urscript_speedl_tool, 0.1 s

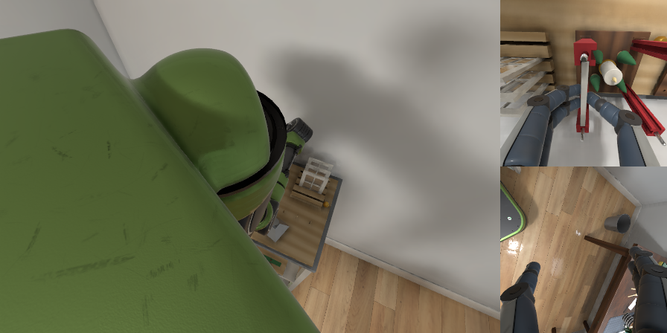R 405 887 -250, 43 90 2, 90 -43 3, 126, tips 0 -75 146, 12 74 147, -12 74 147. L 135 822 641, 10 99 12, -87 3 49, 3, tips 0 11 145, 12 -10 146, -12 -9 147. Base. Head 68 55. Camera 998, 0 82 58, 100 0 0

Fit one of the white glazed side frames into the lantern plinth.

speedl(in_tool([0.000, 0.000, 0.000, 0.00, 0.00, 0.00]), a=5) # right
rq_move(0) # right
set_thumb([0.000, 0.000, 0.000]) # right
set_index([0.000, 0.000, 0.000]) # right
set_middle([0.000, 0.000, 0.000]) # right
speedl(in_tool([0.000, 0.000, 0.000, 0.00, 0.00, 0.00]), a=5) # left
rq_move(245) # left
set_thumb([0.000, 0.021, -0.009]) # left
set_index([0.000, -0.021, -0.009]) # left
set_middle([0.000, -0.031, 0.000]) # left
set_base([0.000, 0.000, 0.00])
set_head([0.00, 0.00])
